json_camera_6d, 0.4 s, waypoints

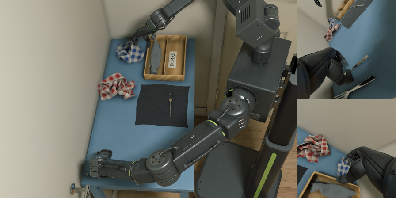R -31 -265 1679, 8 60 80, -94 -23 26, 54, tips 13 6 105, 18 73 105, 3 73 105, -10 73 102, -23 75 92. L -173 283 1495, -3 60 80, -6 80 -60, 12, tips 14 -22 91, 14 -57 92, 5 -36 62, -8 -34 55, -18 -33 50. Base. Camera 2154, -8 -60 -79
{"right": {"position": [-0.031, -0.265, 1.679], "rotation": [-0.341, 0.766, -0.545, -0.937, -0.230, 0.263], "gripper": 0.054, "thumb": [0.013, 0.006, 0.105], "index": [0.018, 0.073, 0.105], "middle": [0.003, 0.073, 0.105], "ring": [-0.010, 0.073, 0.102], "little": [-0.023, 0.075, 0.092]}, "left": {"position": [-0.173, 0.283, 1.495], "rotation": [0.998, 0.066, -0.018, -0.064, 0.796, -0.602], "gripper": 0.012, "thumb": [0.014, -0.022, 0.091], "index": [0.014, -0.057, 0.092], "middle": [0.005, -0.036, 0.062], "ring": [-0.008, -0.034, 0.055], "little": [-0.018, -0.033, 0.050]}, "base": [0.000, 0.000, 0.000]}

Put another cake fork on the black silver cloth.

{"right": {"position": [-0.031, -0.265, 1.679], "rotation": [-0.341, 0.766, -0.545, -0.937, -0.230, 0.263], "gripper": 0.054, "thumb": [0.013, 0.007, 0.105], "index": [0.018, 0.072, 0.105], "middle": [0.003, 0.073, 0.105], "ring": [-0.010, 0.073, 0.102], "little": [-0.023, 0.074, 0.092]}, "left": {"position": [-0.170, 0.301, 1.522], "rotation": [0.996, 0.080, -0.031, -0.083, 0.797, -0.599], "gripper": 0.011, "thumb": [0.014, -0.022, 0.091], "index": [0.014, -0.057, 0.092], "middle": [0.005, -0.037, 0.062], "ring": [-0.008, -0.034, 0.055], "little": [-0.018, -0.033, 0.050]}, "base": [0.000, 0.000, 0.000]}
